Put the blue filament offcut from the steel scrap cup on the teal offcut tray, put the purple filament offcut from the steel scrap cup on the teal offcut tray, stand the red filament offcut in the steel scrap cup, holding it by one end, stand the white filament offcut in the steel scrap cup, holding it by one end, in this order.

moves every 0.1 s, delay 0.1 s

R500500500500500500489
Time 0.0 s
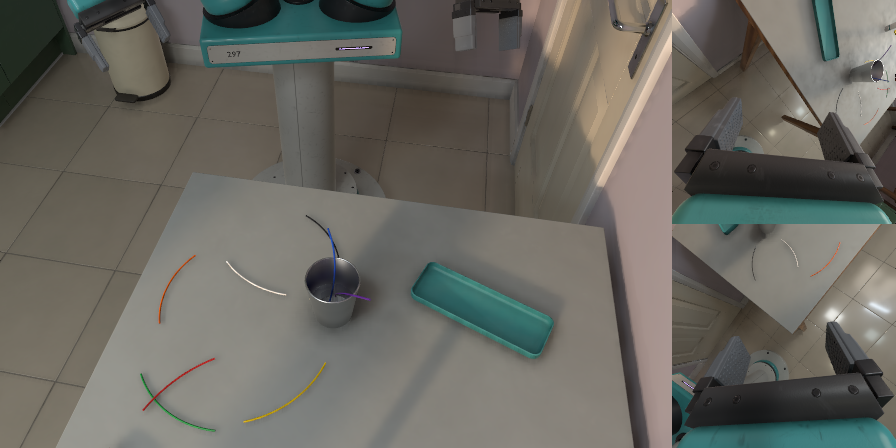C550 R425633444546575453420511441094 L566640457507578438418469452094

R504502496500498500500
R511505489500496501483
R521509479499492502500
R530512471498489502487
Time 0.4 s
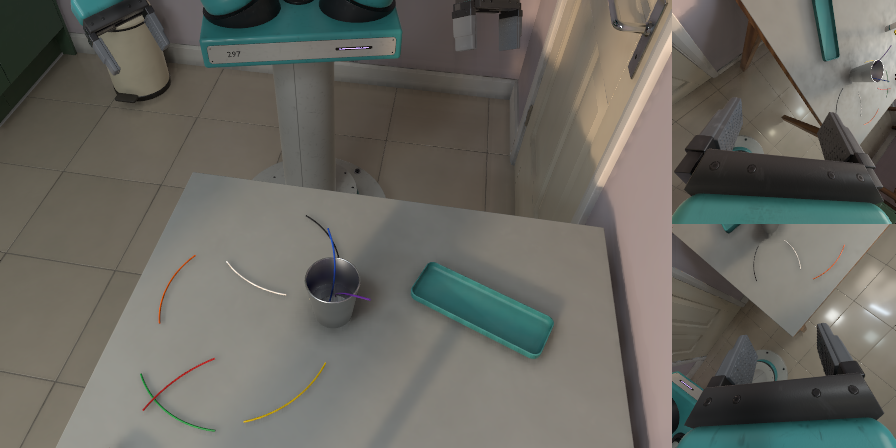C550 R428634441547576455423510437072 L566640457507578438418469452094

R535515466498487502500
R538516464498487502486
R538517463497487502500
R537516464496487501486
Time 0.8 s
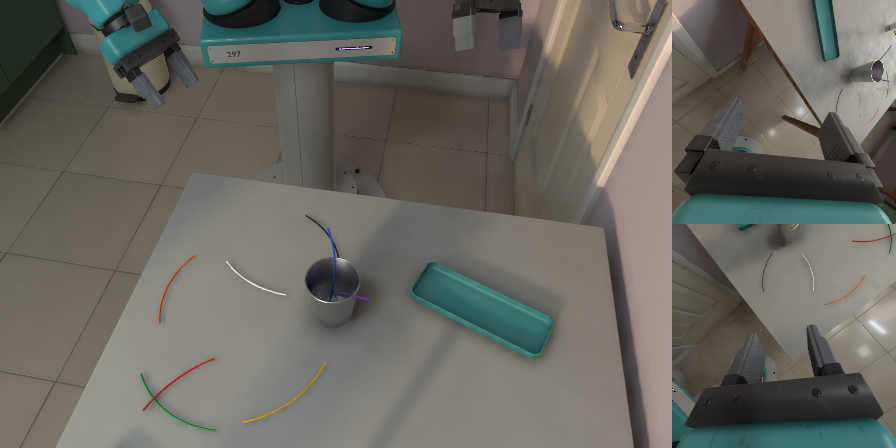C550 R446642424553576463438505421050 L566640457507578438418469452094

R537515465495488501500
R537516464494488501487
R538516464494488501500
R538517464494489500500
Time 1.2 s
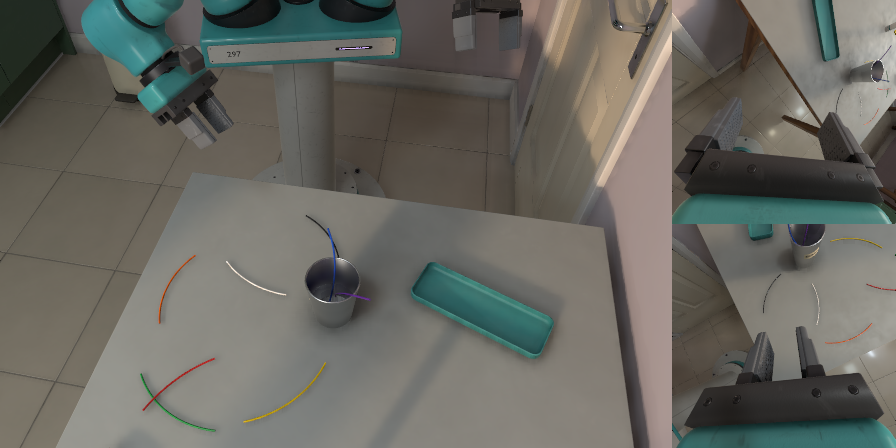C550 R462649408558575468454498411029 L566640457507578438418469452094

R538516464493489500500
R538516463492490500500
R538516463491490500500
R537516464491490499500
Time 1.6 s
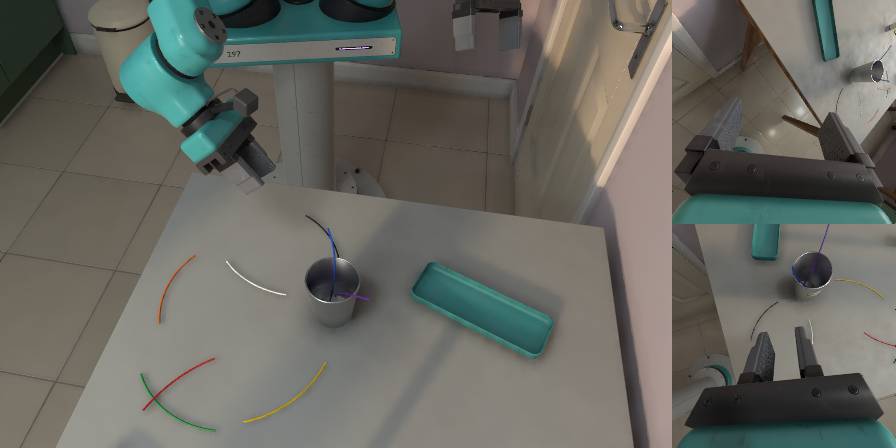C550 R477655394562572470467489406028 L566640457507578438418469452094

R532514470492492499500
R522509479494495499500
R513505487496497499500
hold
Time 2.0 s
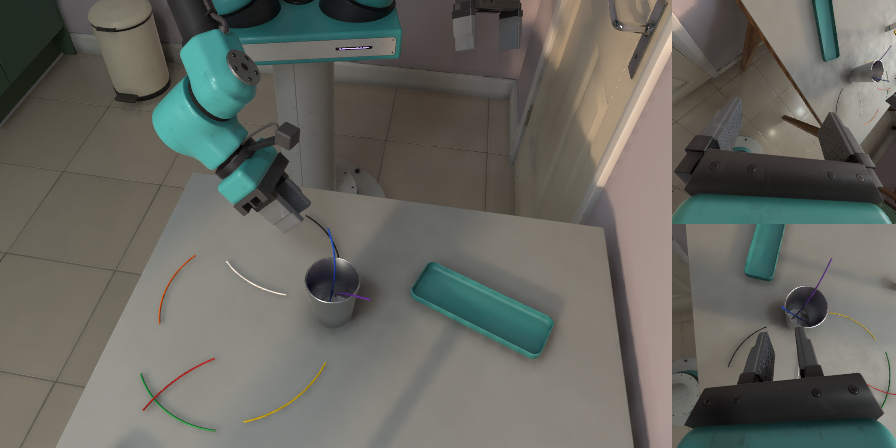C550 R489661383566568470478480405028 L566640457507578438418469452094

R500500499499500500500
hold
R500500500
R503502499
R507507497
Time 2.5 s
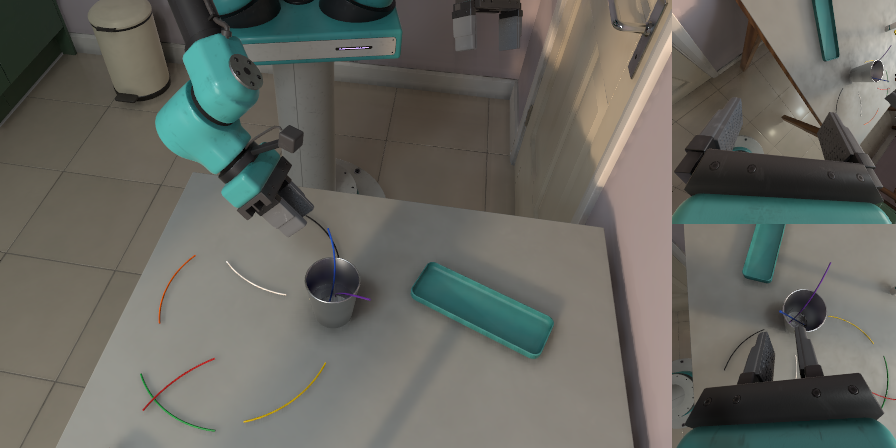C550 R490661382567568470478479405028 L566640457507578438418469452094

R511513495
R514517493
R514515493
R512513495
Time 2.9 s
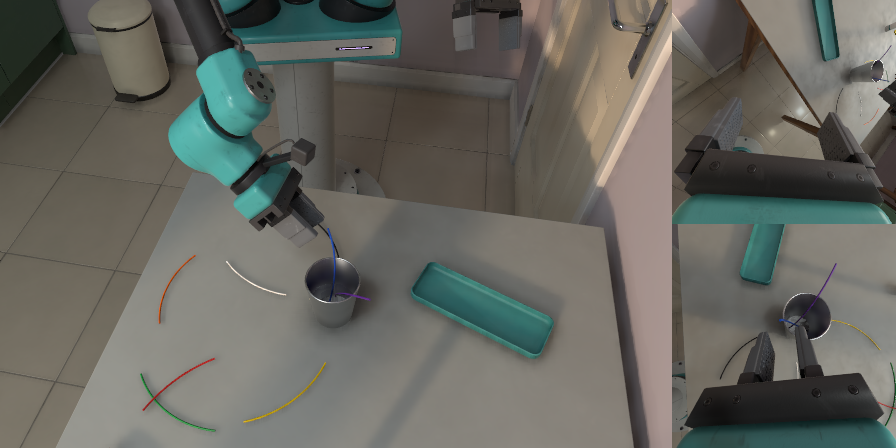C550 R494666380567568470478479405028 L566640457507578438418469452094

R509509496
R506505497
R503502498
hold
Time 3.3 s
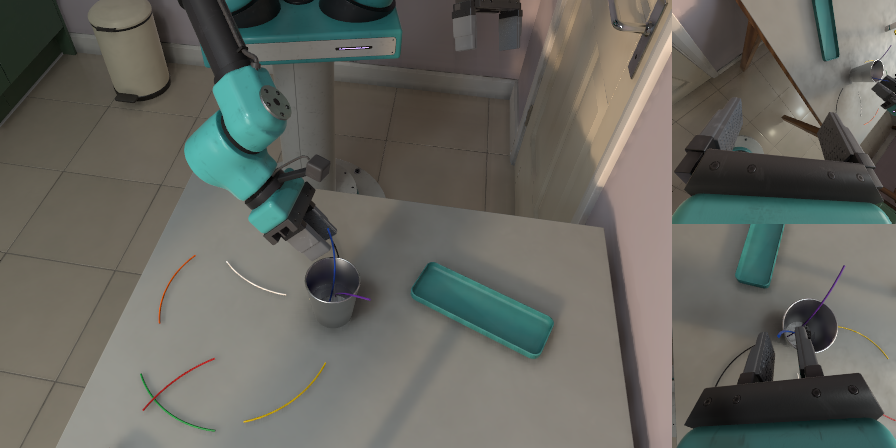C550 R498670378567568470478479405028 L566640457507578438418469452094

hold
R500500501500500500472
hold
R500500500
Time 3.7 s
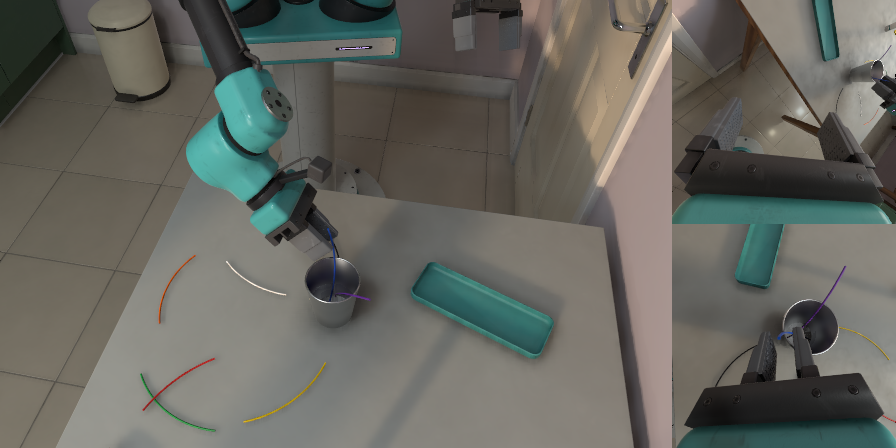C550 R499670378567568470478479405015 L566640457507578438418469452094

hold
hold
hold
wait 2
R501494501
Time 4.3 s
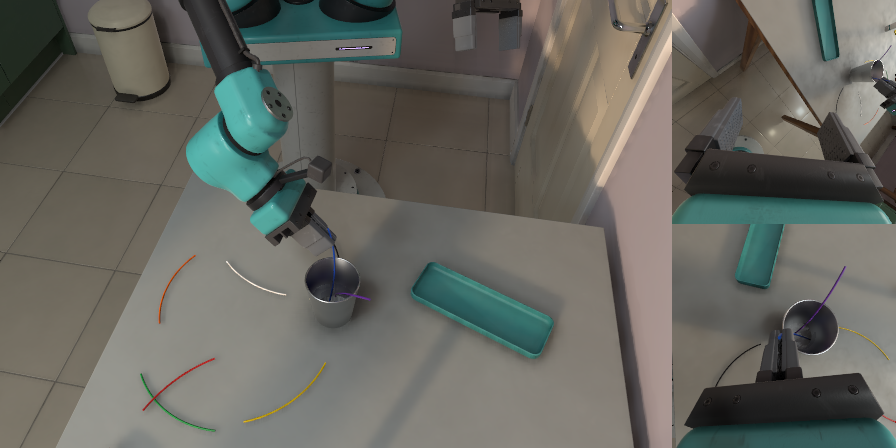C550 R499670378567568470478479405002 L566640457507578438418469452094

R501486501
R502473503
R503464504
R505458505499500501500
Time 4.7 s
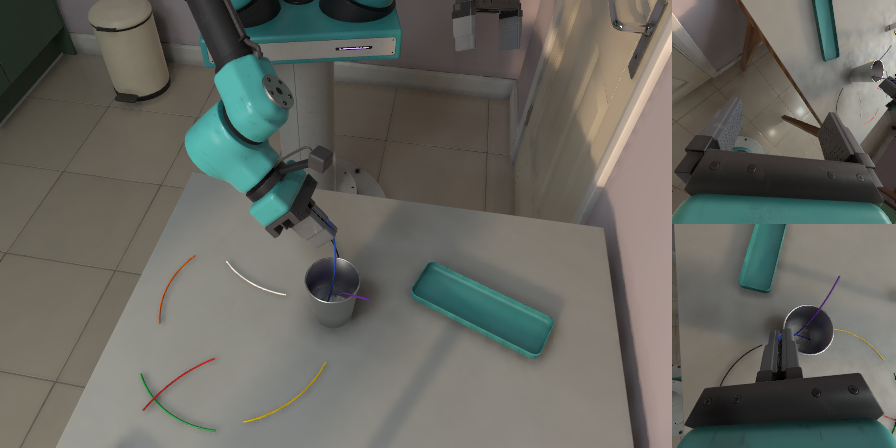C550 R499665379567568470478479405002 L566640457507578438418469452094

R506462505499498501500
R509472506496495503500
R512484506494492505500
R517496506492490506500
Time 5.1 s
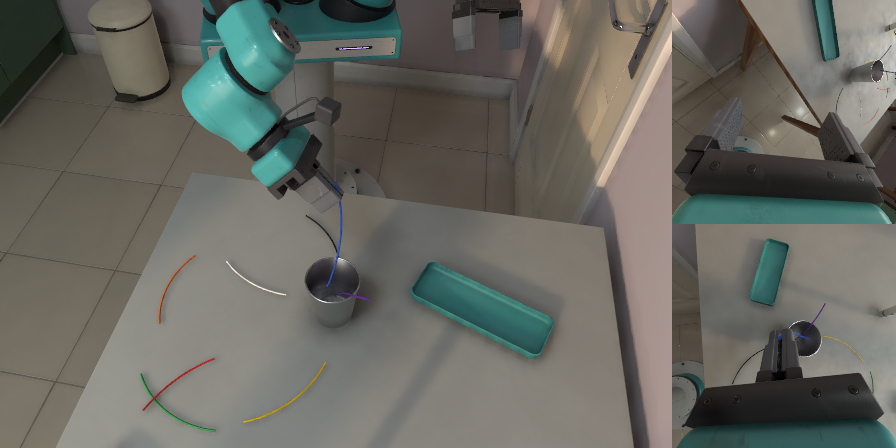C550 R502648381566569470482475405002 L566640457507578438418469452094

R518503506489488507500
R518507506489487508500
R517507506489487508500
R516508505489487508500
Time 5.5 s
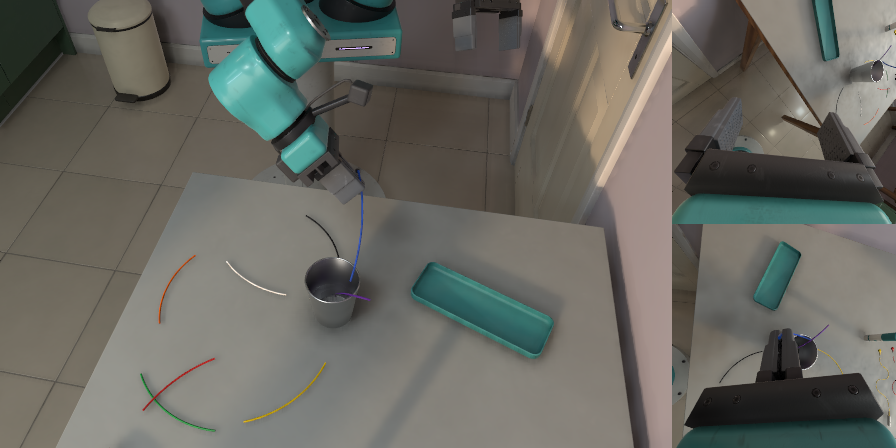C550 R509649384564571471502461408002 L566640457507578438418469452094

R516508505489487508500
R515510504489487508500
R514511504489487508500
R514512503489486508500
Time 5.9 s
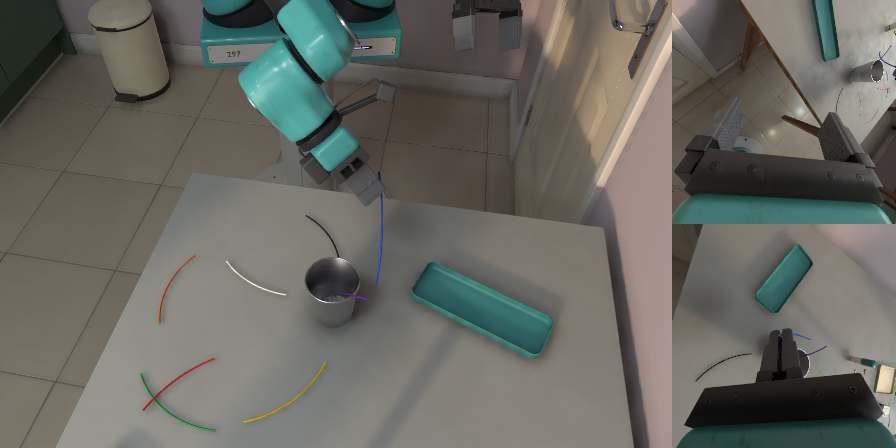C550 R517653386560574471529446421002 L566640457507578438418469452094

R513512502489487508500
R512515501489487508500
R512517500489487508500
R511517499489487508500
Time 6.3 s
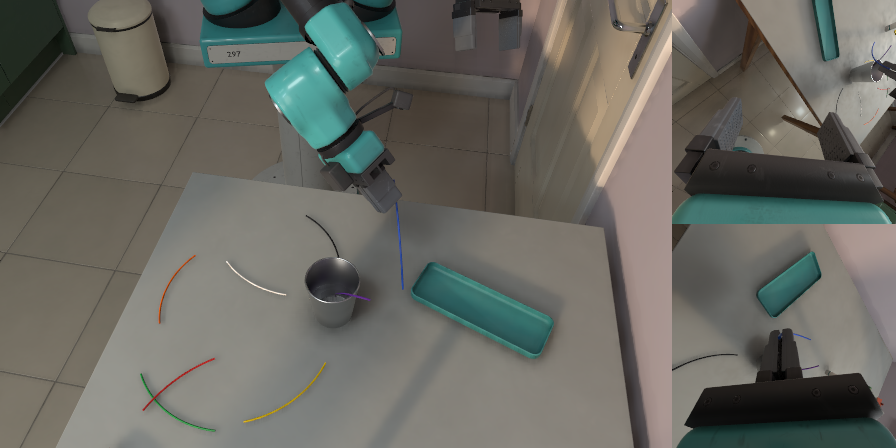C550 R523659387557577471551439439002 L566640457507578438418469452094

R511516499489487508500
R511517498489487508500
R510516497489487508500
R510517496489487508500
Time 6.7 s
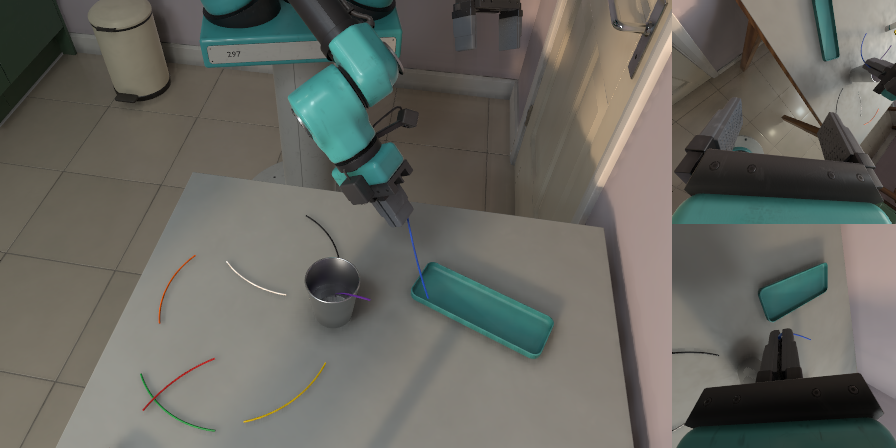C550 R527666386554579469568438461002 L566640457507578438418469452094

R510516495489487508500
R511516494489487508500
R510514493488487508500
R510513493489487507500
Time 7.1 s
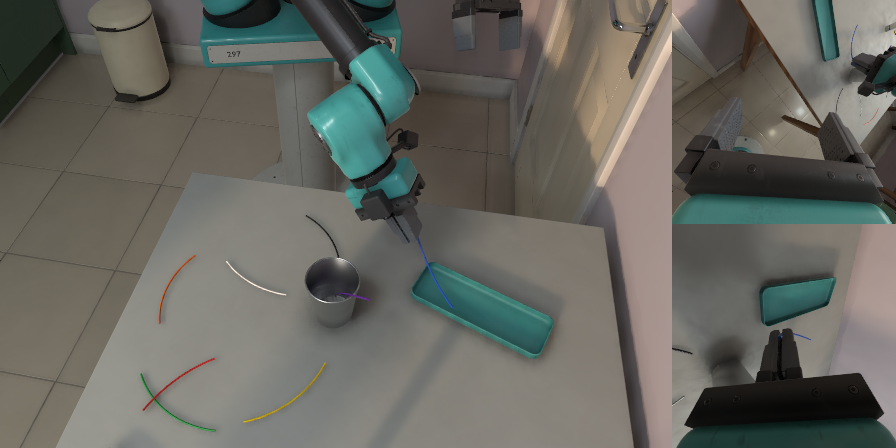C550 R532673384550580467581443486002 L566640457507578438418469452094

R510512493489487508500
R510510491489487508500
R510510490489487508500
R510509490489487508500
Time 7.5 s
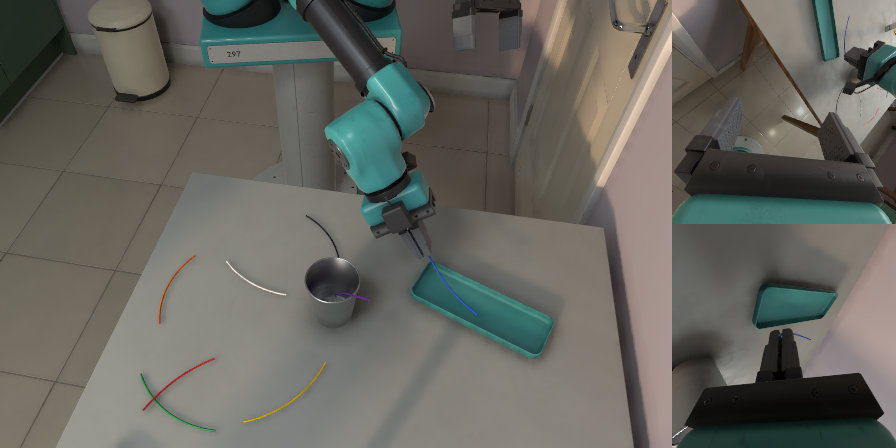C550 R536678380548580463587453513002 L566640457507578438418469452094

R511508489489487508500
R511507488489487508500
R511507488488487508500
R511505488489487507500
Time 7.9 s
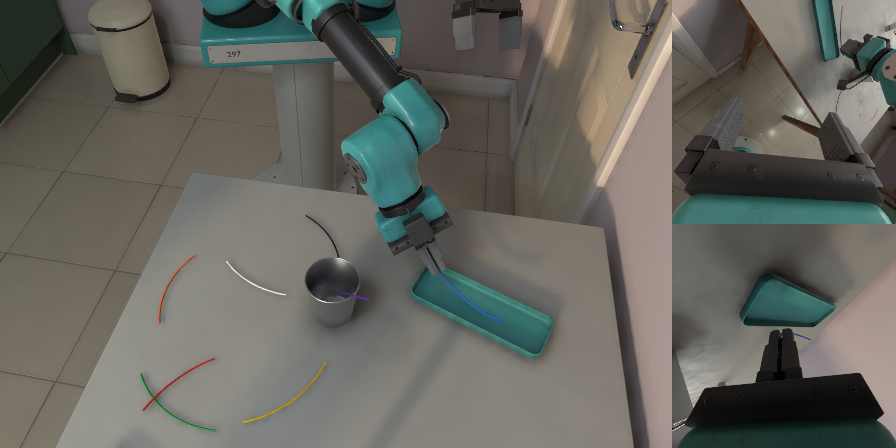C550 R541681376546579460588466534002 L566640457507578438418469452094

R511505488490488507500
R508503491492491505500
R505502494495495503500
R502500497498498501500
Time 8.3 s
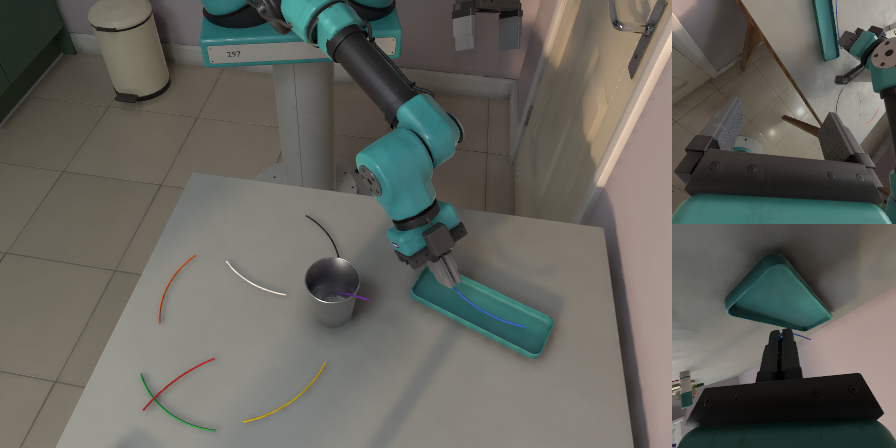C550 R545683371546578457583481553002 L566640457507578438418469452094

hold
hold
hold
R501504499497496502500
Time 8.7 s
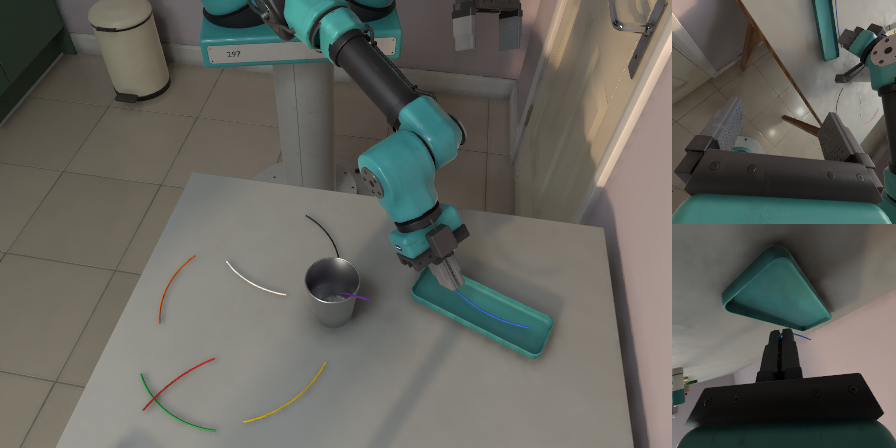C550 R545683370546578456582483555002 L566640457507578438418469452094

R502509499494494504500
R501515499496495503500
R500517499498497501500
R500515499
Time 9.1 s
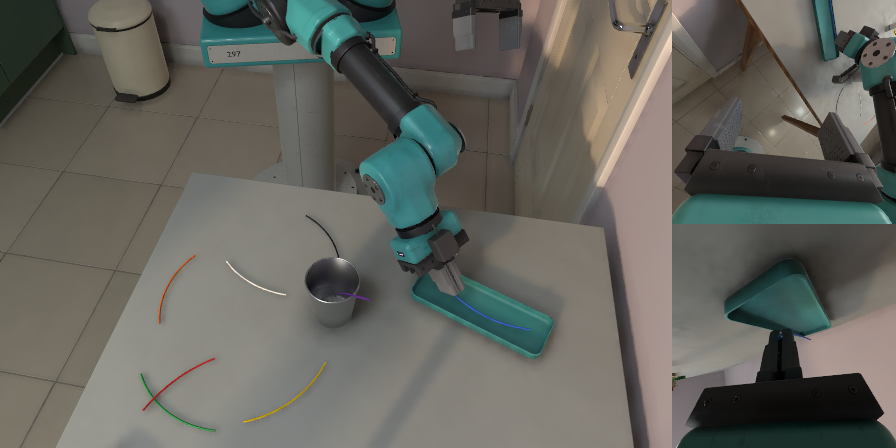C550 R546689370546577455578489562002 L566640457507578438418469452094

R500508500
R500504500
hold
hold
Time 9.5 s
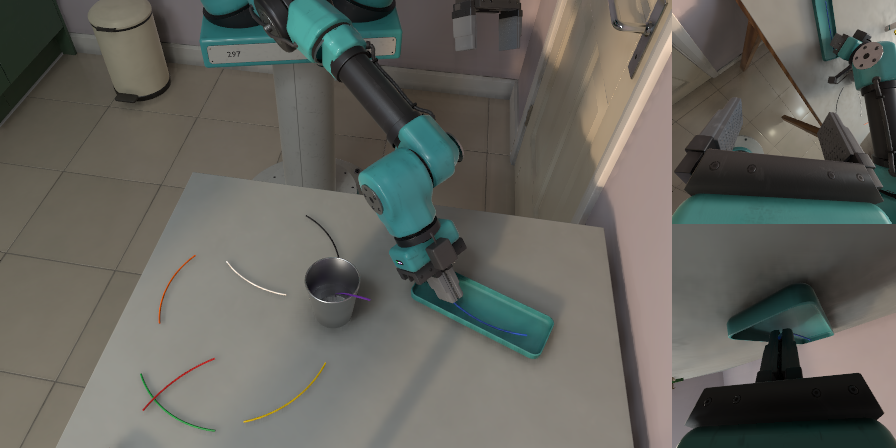C550 R546691370546577455578489562002 L566640457507578438418469452094

R500500500500500500511
hold
hold
hold
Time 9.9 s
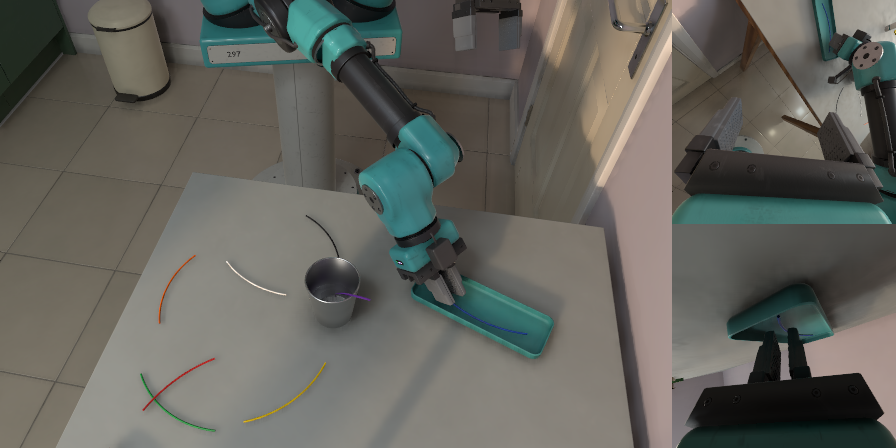C550 R546691370546577455578489562013 L566640457507578438418469452094

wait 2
R498495501
R497489503
R494480506
R490475509500500501500 L500500499500500500489
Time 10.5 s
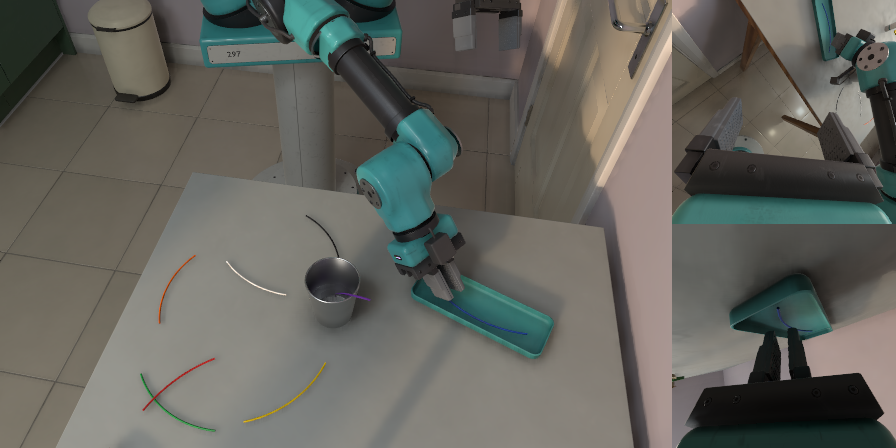C550 R545688371546577455578490562013 L566640457506578438418469452094

R483472512500498503500 L496501494
R476475516500495505500 L492503486500501500480
R467480519500493508500 L485506473501502500500
R459484523500491511500 L479508463501503499486
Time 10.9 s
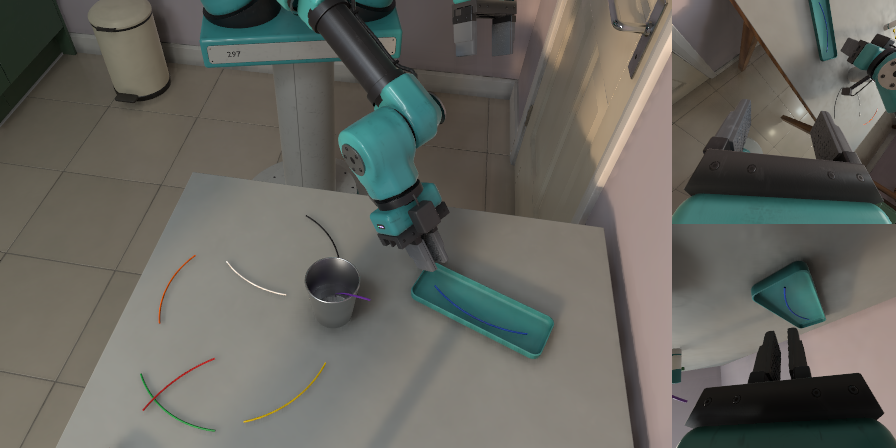C550 R536677377544579457575494566013 L564640452506579438417469453072

R453488525499490513500 L474510458500503499500
R451489526499489513500 L474509457500503499486
R450489527500488514500 L473510455500502499500
R450489527500488514500 L473509456499501499487
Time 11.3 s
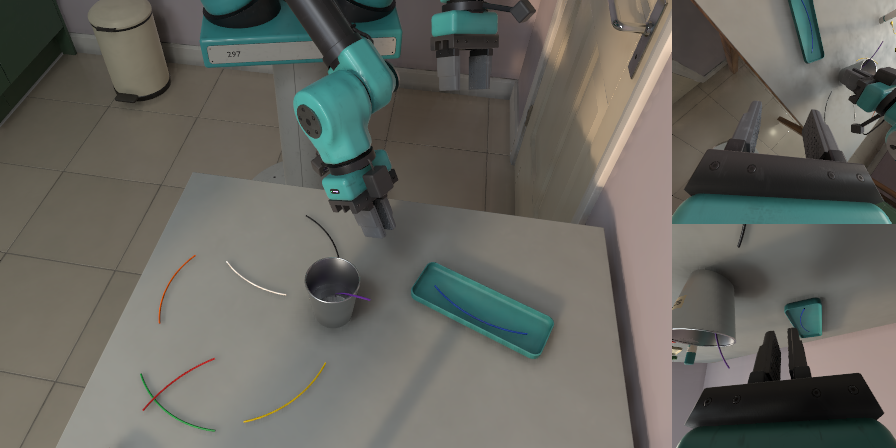C550 R513670390534586462562510578013 L551645431504579439415471457049

R451489526500489514500 L474509457498501498500
R449488527499489514500 L473509455498501498487
R450489526499489514500 L474509456498500499500
R449489526499488514500 L472510455497499499500
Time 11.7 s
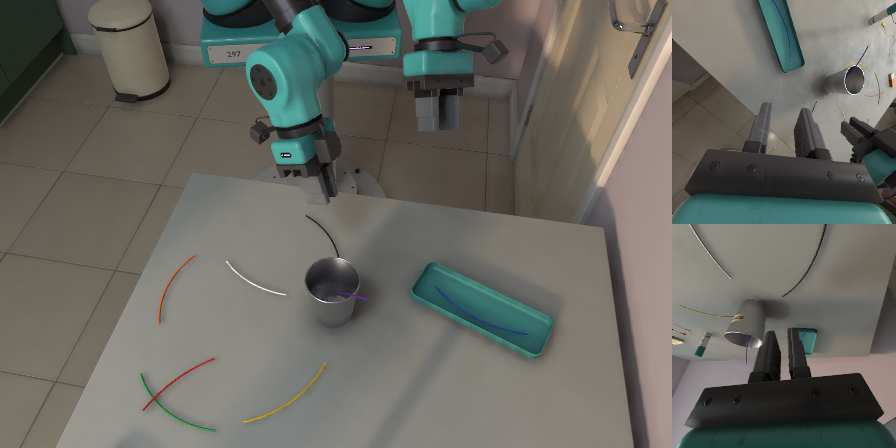C550 R491665401521591466544522587013 L539649412505578437414472458028

R450489526500488514500 L473510456497499499500
R450489525500489514500 L473509457496499499500
R451489525499489514500 L473509456496498499500
R450488526499489514500 L472509455495497499500
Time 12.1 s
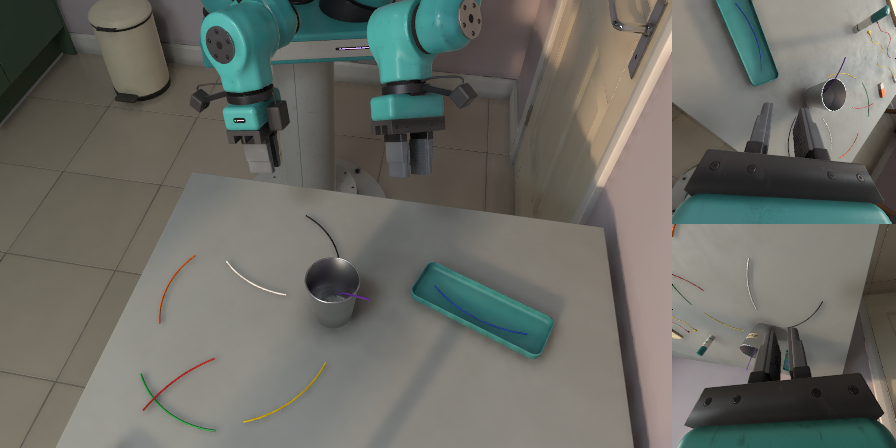C550 R469660413508594467522531592013 L527654393507575434414471458028

R450488526500489513500 L473509456494497499500
R451488525500489513500 L474509456494497499500
R450488526499489514500 L473509457494496500500
R450488525499489514500 L476508461494496500500
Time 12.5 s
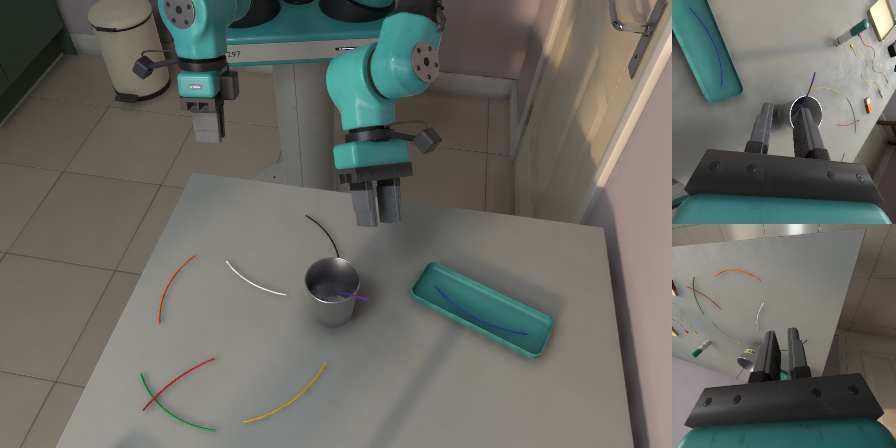C550 R450656423496594466503534594013 L516658376511570430416469456028

R450488525499489514500 L481506471494497500500
R451488525499489513500 L489504482496498500500
R452488525499489513500 L495501491
R456489522500490512500
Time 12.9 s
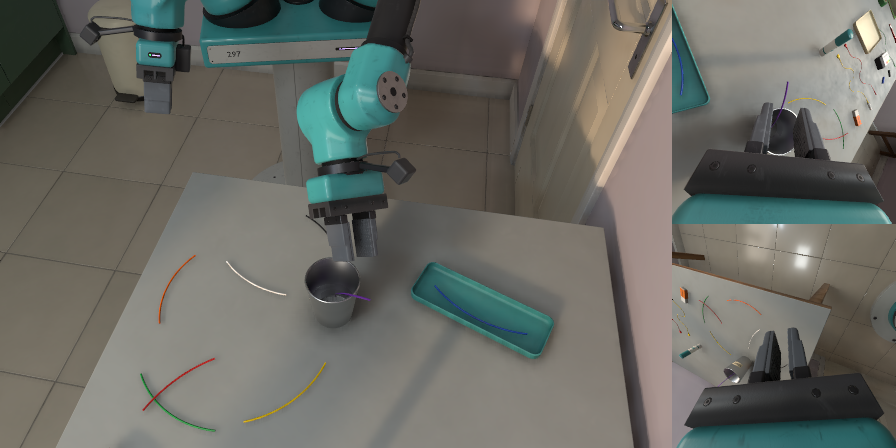C550 R429650434484591463479534592013 L509660365514566426418466455028

R469492516500493509500 L500499500499500500500
R480495510500496506500 L501499500
R491498504
R497499502
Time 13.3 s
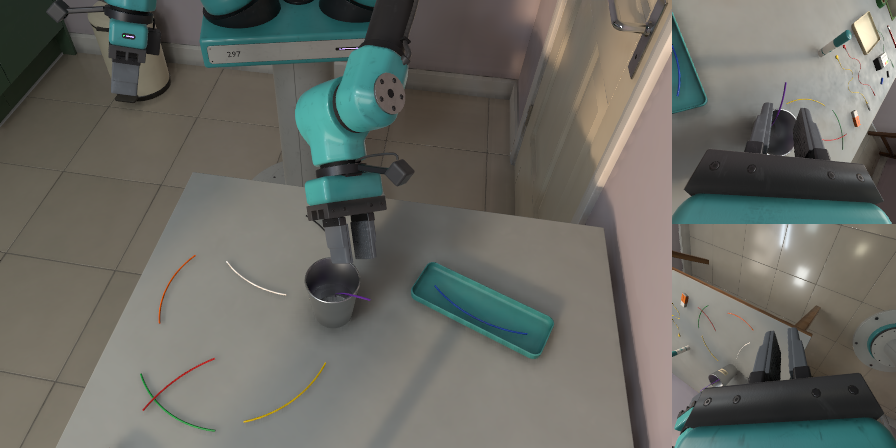C550 R416647440477589461467531589013 L509660364514565425418466455028

R500500500500500500500
R500500500
L500501499
L501504495498500500500
L502509490496500499500
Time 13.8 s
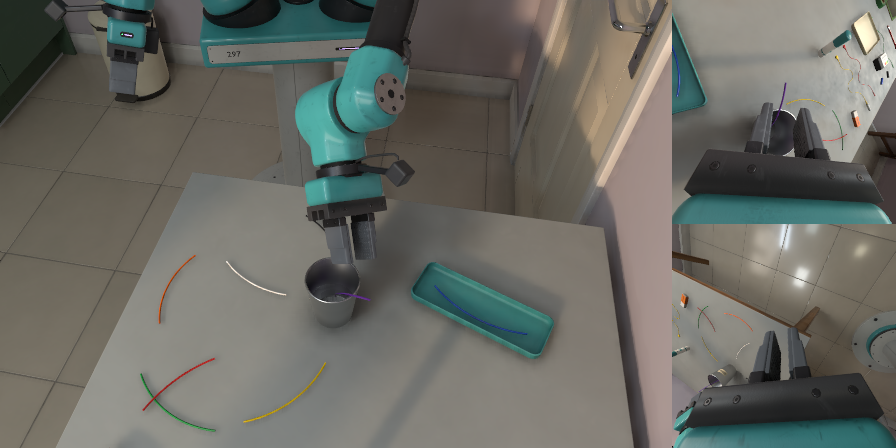C550 R416647441477589461467531589013 L509661364514564425418465455028

L503513486495500499500
L503516484495500499500
L504513484496500499500
L503510487
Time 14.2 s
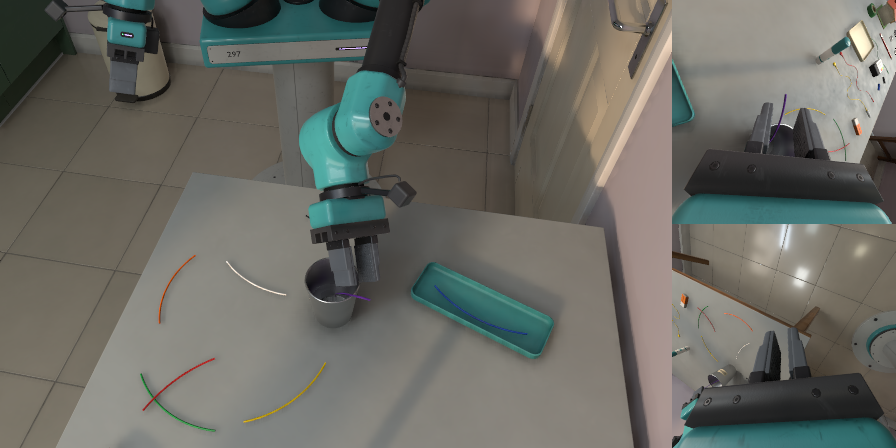C550 R416647441477589461467531589013 L511667357515559421417464458028

L502506491
L500504494
L500502498
hold
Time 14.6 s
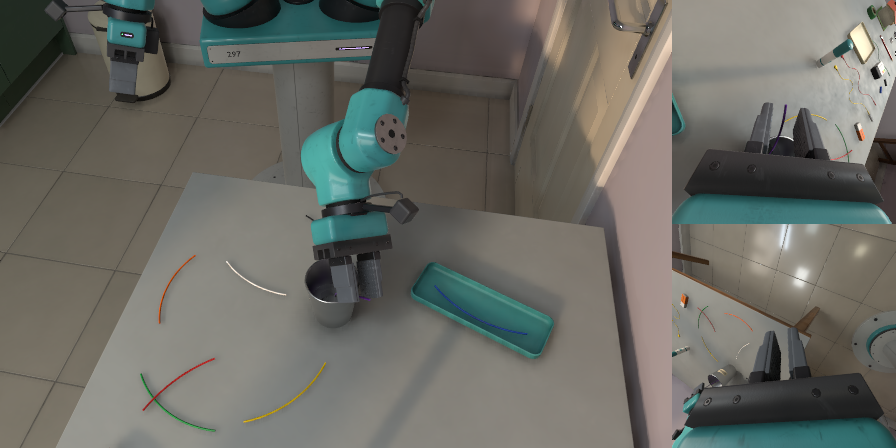C550 R416647441477589461467531589013 L511669354515559420417464458028

hold
L500500500500500500472
hold
hold
hold
